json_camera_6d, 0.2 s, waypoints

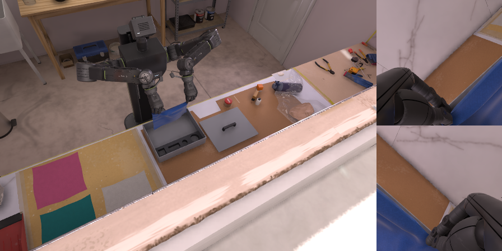R -155 -80 1215, -3 56 83, 51 72 -47, 0, tips 12 41 102, 18 39 104, 3 42 107, -11 38 103, -23 40 92. L -3 -142 1270, -9 59 81, -41 -76 50, 0, tips 15 -37 105, 19 -47 107, 3 -36 104, -10 -38 102, -23 -39 92. Base. Camera 1248, 7 -56 -83
{"right": {"position": [-0.155, -0.080, 1.215], "rotation": [0.861, -0.406, 0.306, 0.508, 0.724, -0.467], "gripper": 0.000, "thumb": [0.012, 0.041, 0.102], "index": [0.018, 0.039, 0.104], "middle": [0.003, 0.042, 0.107], "ring": [-0.011, 0.038, 0.103], "little": [-0.023, 0.040, 0.092]}, "left": {"position": [-0.003, -0.142, 1.270], "rotation": [-0.907, 0.284, -0.311, -0.411, -0.760, 0.504], "gripper": 0.000, "thumb": [0.015, -0.037, 0.105], "index": [0.019, -0.047, 0.107], "middle": [0.003, -0.036, 0.104], "ring": [-0.010, -0.038, 0.102], "little": [-0.023, -0.039, 0.092]}, "base": [0.000, 0.000, 0.000]}

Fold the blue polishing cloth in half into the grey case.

{"right": {"position": [-0.155, -0.081, 1.216], "rotation": [0.861, -0.406, 0.307, 0.507, 0.724, -0.467], "gripper": 0.000, "thumb": [0.019, 0.072, 0.079], "index": [0.015, 0.019, 0.093], "middle": [0.005, 0.027, 0.098], "ring": [-0.011, 0.039, 0.102], "little": [-0.023, 0.040, 0.092]}, "left": {"position": [-0.002, -0.142, 1.271], "rotation": [-0.907, 0.285, -0.310, -0.411, -0.760, 0.504], "gripper": 0.000, "thumb": [0.019, -0.080, 0.077], "index": [0.015, -0.019, 0.092], "middle": [0.005, -0.026, 0.098], "ring": [-0.010, -0.038, 0.102], "little": [-0.023, -0.039, 0.092]}, "base": [0.000, -0.002, 0.000]}
